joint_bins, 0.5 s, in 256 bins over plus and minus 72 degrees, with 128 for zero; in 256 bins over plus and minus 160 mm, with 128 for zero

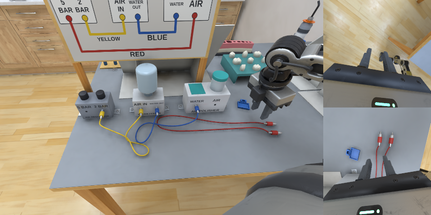R joints 113 104 -119 123 -109 94 -58, 271 -477 921, -4 -21 -98, -98 20 0, 33. L joints 112 75 -106 101 94 -90 25, 429 400 1021, 10 0 -99, 0 -100 0, 33. Torso joints 417. Base. Head -27 46. Camera 112 -37 1291, 62 -32 -72, -46 -89 0

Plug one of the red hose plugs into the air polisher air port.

130 138 126 117 126 129 136 77 128 128 128 128 128 128 128 76 128 128 128 128 128 128
